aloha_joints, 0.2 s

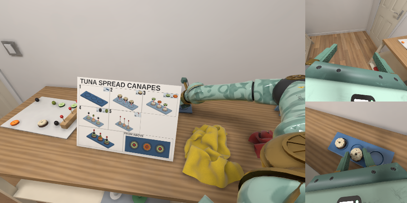R joints 64 80 -84 93 55 -34 -120, 530 -529 53, 68 -12 -72, -17 -99 1, 39. L joints 140 9 92 140 -24 -111 74, 281 573 324, 82 39 -43, 37 -92 -12, 110. Torso joints 368. Base. Head -38 38. Camera 123 -54 538, 62 -49 -61, -62 -78 0
[2.451, 0.158, 1.600, 2.444, -0.423, -1.944, 1.298, 1.00, 1.116, 1.388, -1.463, 1.628, 0.958, -0.599, -2.102, 0.35, 0.368, 0.000, 0.000, 0.000, -0.671, 0.660]

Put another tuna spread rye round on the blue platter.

[2.451, 0.159, 1.601, 2.444, -0.422, -1.944, 1.297, 1.00, 1.143, 1.344, -1.486, 1.559, 0.990, -0.581, -2.147, 0.31, 0.368, 0.000, 0.000, 0.000, -0.671, 0.660]
